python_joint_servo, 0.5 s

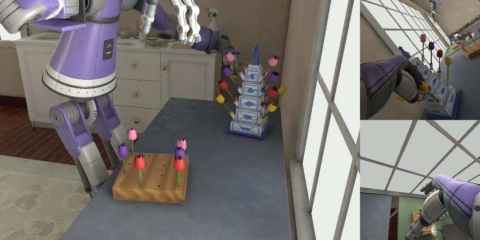R joints 105 64 -53 84 -115 92 -154, 538 -430 526, 0 0 -100, 97 -26 0, 96, tips 15 -12 123, 21 106 124, 4 106 125, -13 107 122. L joints 0 56 20 62 137 -81 -105, 349 474 202, 42 -44 -79, -49 63 -61, 21, tips 15 -28 125, 23 -64 126, 7 -65 125, -10 -41 64. Torso joints 495. Base. Camera 836 -944 622, -43 81 -40, 88 47 1
right.servo_j([1.830, 1.113, -0.918, 1.461, -2.005, 1.612, -2.684])
right.gripper.move(0.096)
right.move_thumb(0.015, -0.012, 0.123)
right.move_index(0.021, 0.106, 0.124)
right.move_middle(0.004, 0.106, 0.125)
right.move_ring(-0.013, 0.107, 0.122)
left.servo_j([0.006, 0.976, 0.349, 1.090, 2.385, -1.408, -1.834])
left.gripper.move(0.021)
left.move_thumb(0.015, -0.028, 0.125)
left.move_index(0.023, -0.064, 0.126)
left.move_middle(0.007, -0.065, 0.125)
left.move_ring(-0.010, -0.041, 0.064)
torso.move(0.495)
base.move(0.000, 0.000, 0.000)

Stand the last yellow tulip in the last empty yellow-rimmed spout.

left.servo_j([0.044, 0.961, 0.317, 1.066, 2.369, -1.407, -1.848])
left.gripper.move(0.019)
left.move_thumb(0.014, -0.030, 0.124)
left.move_middle(0.007, -0.064, 0.125)
